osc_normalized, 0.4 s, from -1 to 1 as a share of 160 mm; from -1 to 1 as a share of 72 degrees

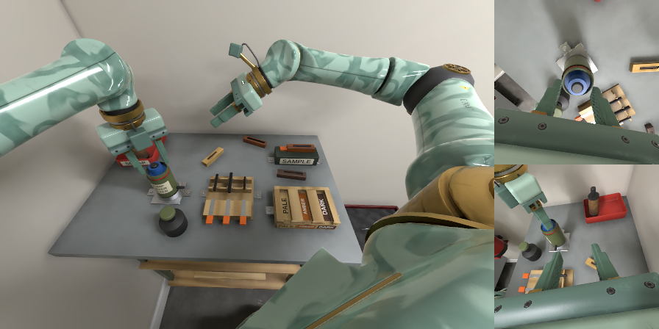R 539 -231 193, 38 72 -58, 88 -47 -1, 47. L 538 -46 132, -1 0 -100, 5 -100 0, 47. Base. Head -37 47. Camera 161 -48 450, 55 -41 -73, -60 -80 0

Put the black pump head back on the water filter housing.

[0.000, 0.000, 0.000, 0.000, 0.000, 0.000, 0.15, -0.006, 0.004, 0.124, 0.003, -0.002, 0.000, 0.15, 0.000, 0.000, 0.000, 0.000, 0.000]
